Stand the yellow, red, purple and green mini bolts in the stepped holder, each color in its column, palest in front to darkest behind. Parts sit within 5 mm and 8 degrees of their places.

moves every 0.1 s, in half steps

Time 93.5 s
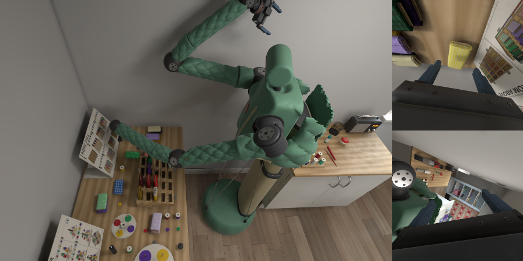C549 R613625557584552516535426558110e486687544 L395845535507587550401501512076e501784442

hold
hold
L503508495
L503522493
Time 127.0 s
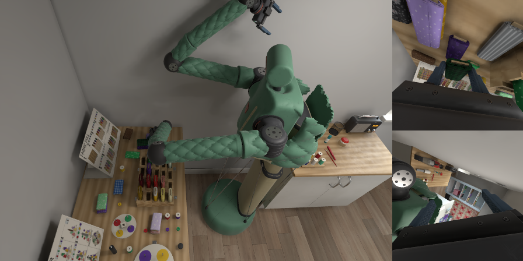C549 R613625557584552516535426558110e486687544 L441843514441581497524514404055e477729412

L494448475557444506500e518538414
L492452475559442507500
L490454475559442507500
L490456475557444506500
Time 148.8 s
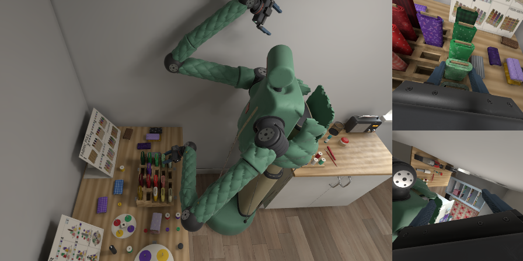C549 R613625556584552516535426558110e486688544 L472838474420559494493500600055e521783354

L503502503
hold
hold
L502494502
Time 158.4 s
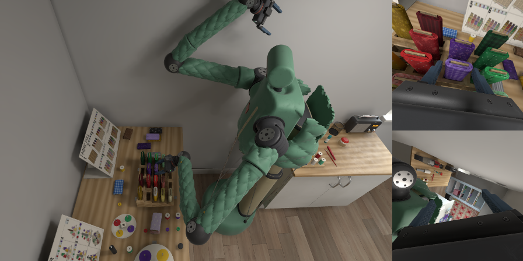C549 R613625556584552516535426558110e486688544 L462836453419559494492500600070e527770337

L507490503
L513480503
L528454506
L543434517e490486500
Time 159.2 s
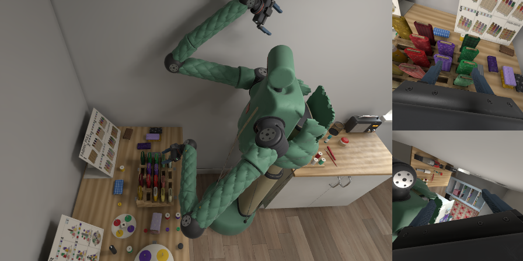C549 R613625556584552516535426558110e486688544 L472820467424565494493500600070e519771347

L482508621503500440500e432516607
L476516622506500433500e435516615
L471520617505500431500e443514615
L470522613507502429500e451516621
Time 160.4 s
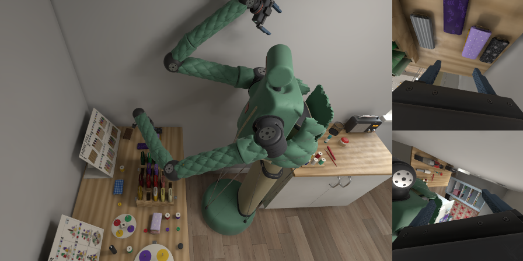C549 R613625557584552516535426558110e486687544 L449835529543590502494500600076e495779422

L450538550503500485500
L449540540501500496500
L464530522
L483518506
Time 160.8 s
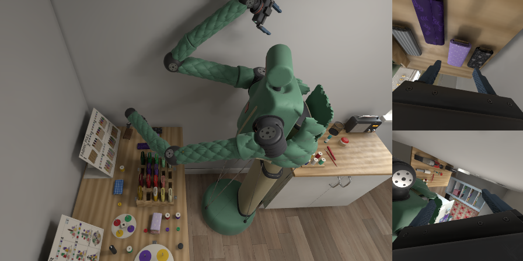C549 R613625558584552516535426558110e486687544 L439843539551586503494500600076e495775442

L495508495
hold
hold
hold
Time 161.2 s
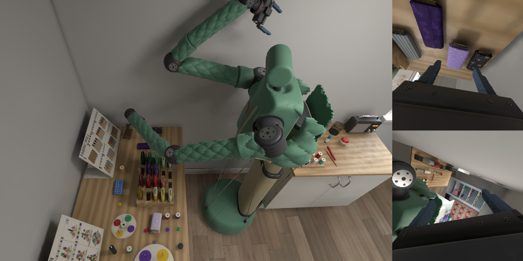C549 R613625557584552516535426558110e486687544 L438844538550587503494500600076e495775443

hold
hold
hold
L503496495
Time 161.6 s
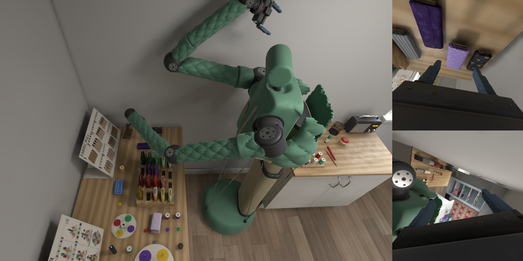C549 R613625557584552516535426558110e486687544 L438844538550587503494500600076e495775443

hold
hold
hold
hold
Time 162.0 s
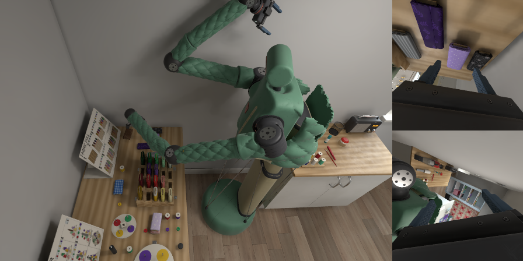C549 R613625557584552516535426558110e486687544 L438844538550587503494500600076e495775443

L505510497
L507526494
L508540492
L507544492500502500500
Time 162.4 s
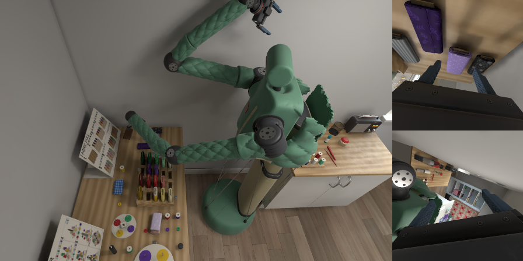C549 R613625557584552516535426558110e486687544 L439851537550587503494500600076e496777443

L505540495e505496542
L504532499
L502518498
L503510497500500500460
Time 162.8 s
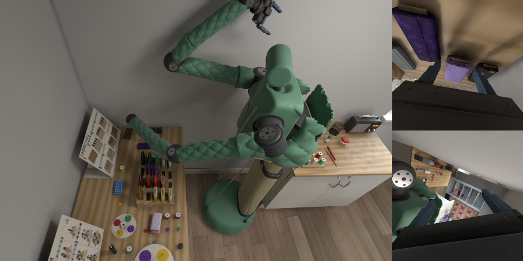C549 R613625557584552516535426558110e486687544 L439857537550587502495500600076e498778446

L503502497500500500460
L503498497500500500460
L503496497500500500460
L502494498500500500490
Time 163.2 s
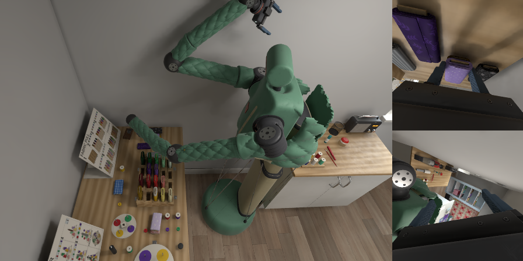C549 R613625557584552516535426558110e486687544 L440858537550586502495500600055e498778447

L502488498500500500490
L503476497500500500490
L507446492
L509416486
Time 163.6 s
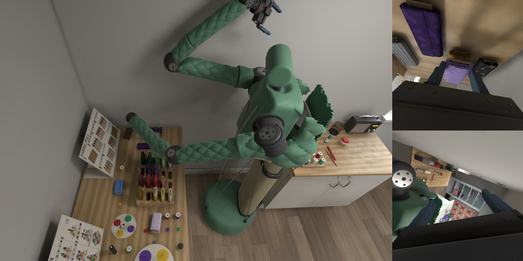C549 R613625557584552516535426558110e486687544 L440851536550587502495501600055e497778444

L514392472500500502500e480480445
L520384461501500506500e479478425
L524390450500500518500
L524406443498500529500
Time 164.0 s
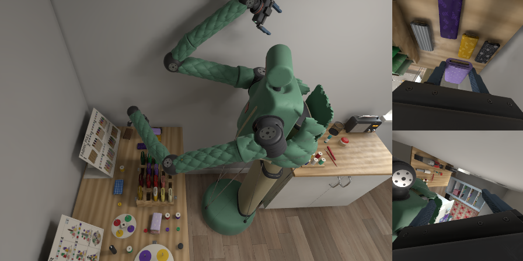C549 R613625557584552516535426558110e486687544 L443829528541591502495500600055e493775425

L525422439496500538500
L526428433497498544500
L531434426496500548500
L534436415497500550500
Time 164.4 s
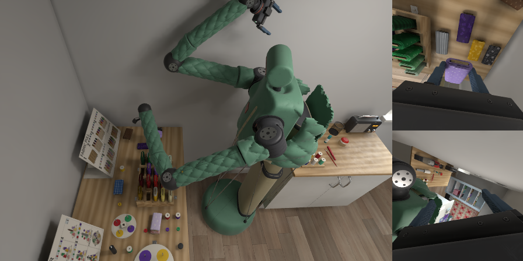C549 R613625557584552516535426558110e486687544 L449815514510600500494500600055e493771401

L537442410495500552500e513470384
L540446403496500554500e521468381
L544452400496500554500e530474385
L545460396496498556500e540478383
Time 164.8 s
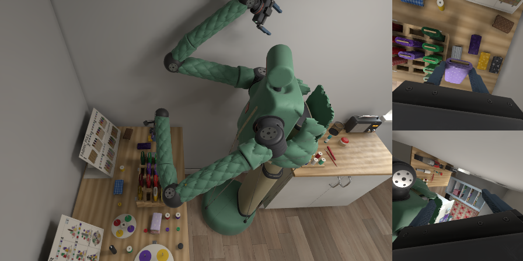C549 R613625557584552516535426558110e486687544 L457805494471596498494500600055e497765376

L547468389495498559500e549482381
L549474389494500559500e559486385
L551484388495500559500e567488387
L552492390495500559500e574492391
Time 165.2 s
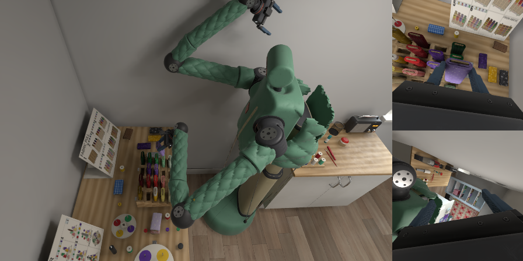C549 R613625556584552516535426558110e486688544 L466801470434575496493500600055e509762351

L547506397496498554500e579500403
L542524413496498548500e576510420
L532558433498500535500e567518442
L521584456497500523500e552528468
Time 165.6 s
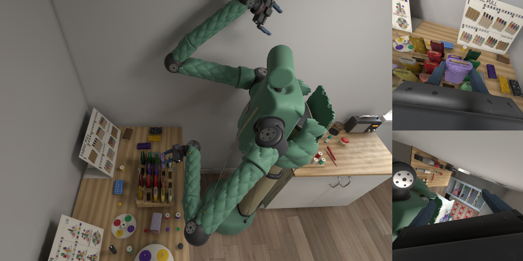C549 R613625556584552516535426558110e486688544 L474809454415553494493500600055e525763334

L507598484e532538495
L500594502499500504500e515536511
L498564509e503524514
L501534504e502512508
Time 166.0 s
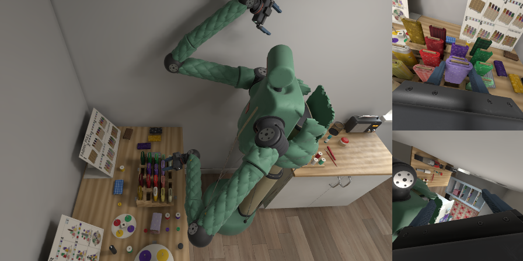C549 R612625557584552516535426558110e486688544 L473825453414550494493500600055e529770334

L502510502
hold
hold
hold
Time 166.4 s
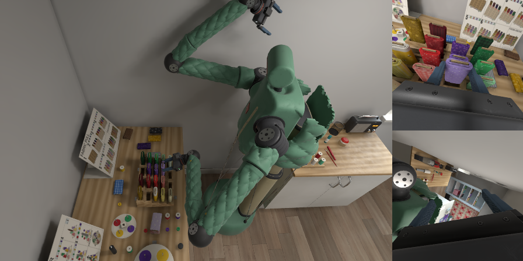C549 R613625556584552516535426558110e486688544 L474826453414550494493500600055e530771334

hold
hold
hold
L501496506
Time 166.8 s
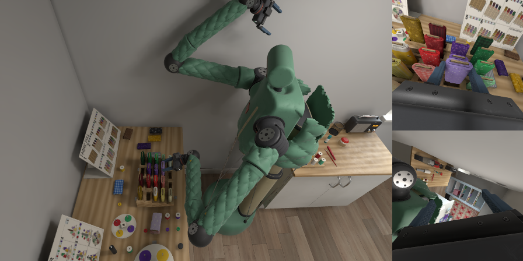C549 R613625556584552516535426558110e486688544 L474826453414550494493500600055e530771335

hold
L503498503
hold
hold
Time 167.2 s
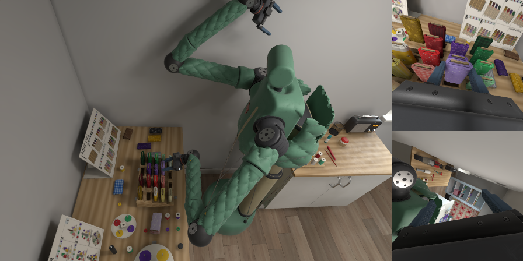C549 R613625556584552516535426558110e486688544 L474826453414550494493500600055e529771335

L502506502
L504516501
L505528503
L505536503e500514510
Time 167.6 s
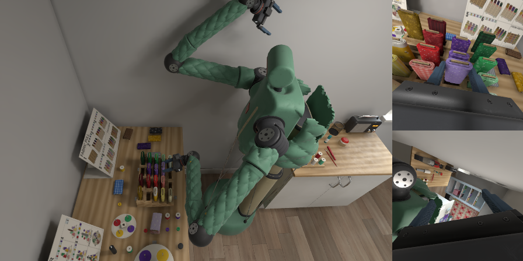C549 R613625556584552516535426558110e486688544 L474831453414550494493500600055e530773335

L502534502e498512511
L502530502e500510508
L500524502e500508508
L502516502
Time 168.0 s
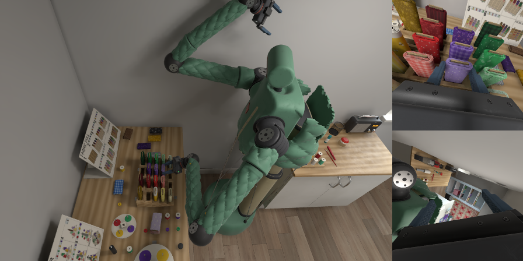C549 R613625556584552516535426558110e486688544 L474837453414550494493500600055e531775337

L502508502
L502504502500500502515
hold
hold
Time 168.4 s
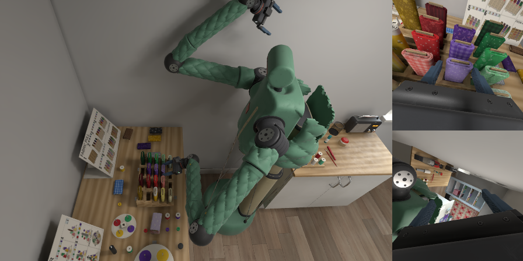C549 R613625556584552516535426558110e486688544 L474839453413550494493500600070e531776337

hold
hold
L505490503
L509476502
L518446506e491484496
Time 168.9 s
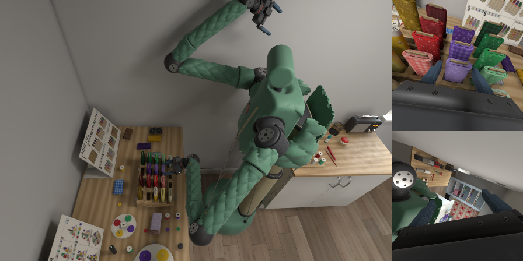C549 R613625556584552516535426558110e486688544 L474837453413550494493500600070e531775337

L525418513498502498500e483474496
L528410533485512497500e468474511
L523422550469524497500e449472530
L513450567454536496500e432470546
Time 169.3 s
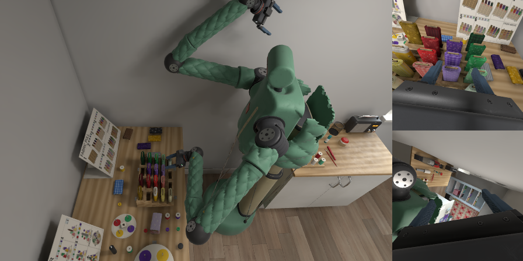C549 R613625556584552516535426558110e486688544 L479821459414551496501510599070e525771338

L500472572444544496500e424464556
L490490574441548495500e425460560
L485498573439550493494e424452562
L485506569439550493500e424446566
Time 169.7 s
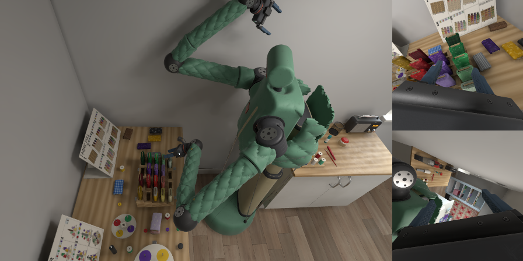C549 R612625557584552516535426558110e486688544 L477818473416553503533547582070e510763350

L482510567437550493500e425442570
L477514564439550493500e430440573
L475516565439550493500e433436576
L473518561439550493500e437434577
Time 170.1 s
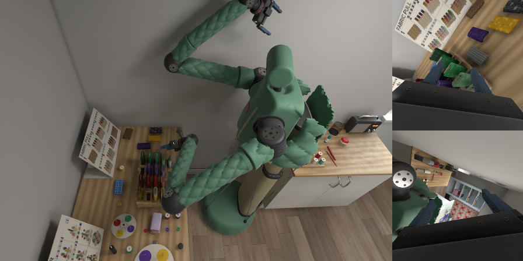C549 R613625556584552516535426558110e486688544 L473822487420559508558573538064e496751365

L470518560439550493500e440430583
L469522556439550493500e444428588
L467524554439550493500e449428593
L466526551439548493500e455432594
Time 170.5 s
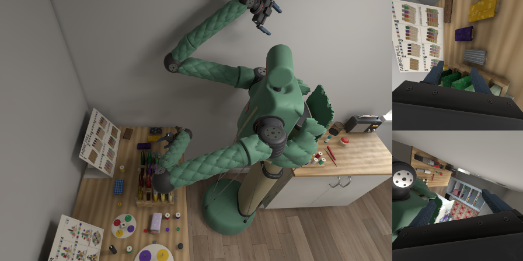C549 R613625557584552516535426558110e486688544 L466827498425566508564574482064e484736383

L466524549439548493500e460432599
L463526547437550493500e465432610
L460528544439550493500e472434613
L460530540439550493500e484470585
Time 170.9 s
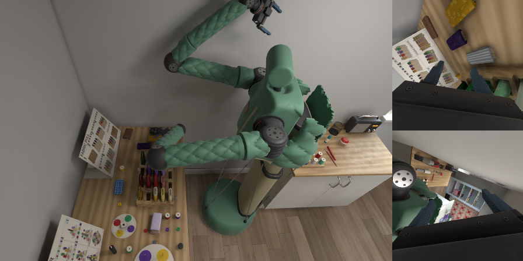C549 R613625557584552516535426558110e486687544 L457833508430572503551553432064e477722405

L458530534439548493500e493498569
L455534530439548493500e497518562
L450534532443548494500e500530557
L447540528454538496500e504544546
